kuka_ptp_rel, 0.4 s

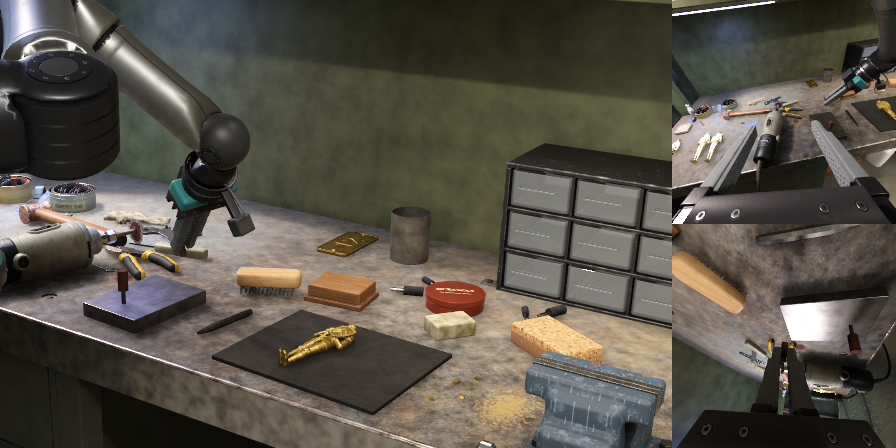R joints 110 -10 128 122 125 77 34, 412 -320 941, 62 17 -77, -39 92 -11, 9. L joints 64 61 -70 143 38 -39 -137, 382 -2 1086, 57 -74 -36, -80 -61 -2, 80. Torso joints 260. Camera -899 -210 1383, 92 -23 -30, -24 -97 3

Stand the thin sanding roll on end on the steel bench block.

R: PTP_REL {A1 -4.45, A2 5.51, A3 10.25, A4 3.62, A5 13.71, A6 9.31, A7 -6.12}
R: GRIP(0.0)
